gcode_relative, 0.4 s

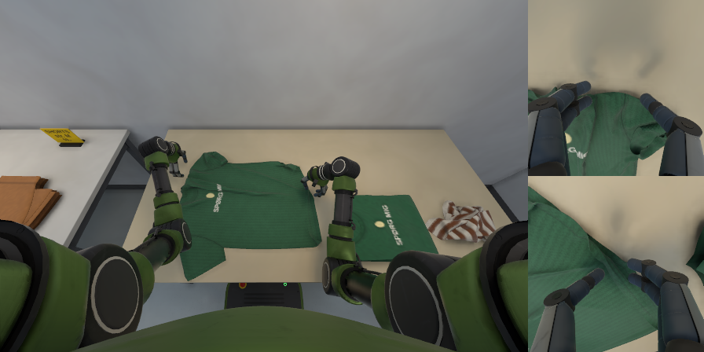R 507 -220 853, 0 0 -100, -51 -86 0, 32, tips 0 -25 145, 12 24 147, -12 24 147. L 630 406 855, 0 0 -100, 99 -10 0, 68, tips 0 43 145, 12 -43 147, -12 -42 147. Base. Head 0 57. Camera 104 1 1606, 54 0 -84, 0 -100 0

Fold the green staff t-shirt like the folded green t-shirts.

T1 G91 G1 X7.4 Y-22.9 Z17.9 A-0.4 B0.0 C-10.7 S39.5
T1 M100 (thumb) 0.0 -3.1 0.1
T1 M100 (index) 0.0 2.9 0.1
T1 M100 (middle) 0.0 2.6 -0.2
T2 G91 G1 X-19.7 Y-25.5 Z18.1 A0.2 B-0.1 C-1.4 S65.9
T2 M100 (thumb) 0.0 -1.6 0.0
T2 M100 (index) 0.0 0.2 0.0
T2 M100 (middle) 0.0 2.1 0.0
